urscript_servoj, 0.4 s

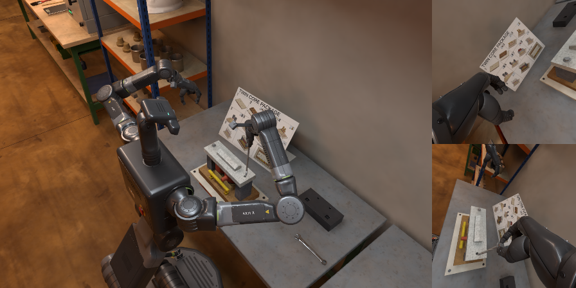R joints 94 37 -50 109 100 -92 15, 377 -76 1249, -2 2 -100, 47 88 1, 2, tips 15 33 124, 16 56 125, 7 45 63, -10 43 56, -22 42 51. L joints 95 90 -66 117 96 -78 11, 374 388 1166, 0 0 -100, -95 31 0, 47, tips 15 -16 125, 24 -78 126, 6 -77 126, -10 -40 66, -21 -39 60. Torso joints 340. Base. Camera -285 -828 2185, 40 60 -69, 83 -56 0
servoj([1.6484, 0.6438, -0.8775, 1.8992, 1.7424, -1.5972, 0.2578]) # right
rq_move(249) # right
set_thumb([0.015, 0.033, 0.124]) # right
set_index([0.016, 0.056, 0.125]) # right
set_middle([0.007, 0.045, 0.063]) # right
set_ring([-0.010, 0.043, 0.056]) # right
set_little([-0.022, 0.042, 0.051]) # right
servoj([1.6565, 1.5696, -1.1554, 2.0383, 1.6731, -1.3677, 0.1909]) # left
rq_move(131) # left
set_thumb([0.015, -0.016, 0.125]) # left
set_index([0.024, -0.078, 0.126]) # left
set_middle([0.006, -0.077, 0.126]) # left
set_ring([-0.010, -0.040, 0.066]) # left
set_little([-0.021, -0.039, 0.060]) # left
set_torso([0.340])
set_base([0.000, 0.000, 0.0000])

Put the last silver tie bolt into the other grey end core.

servoj([1.6396, 0.6391, -0.8838, 1.9117, 1.7304, -1.5874, 0.2678]) # right
rq_move(255) # right
set_thumb([0.016, 0.046, 0.121]) # right
set_index([0.018, 0.045, 0.121]) # right
set_little([-0.021, 0.041, 0.052]) # right
servoj([1.6563, 1.5700, -1.1556, 2.0379, 1.6735, -1.3671, 0.1897]) # left
set_middle([0.006, -0.078, 0.126]) # left
set_base([0.000, 0.000, 0.0005])
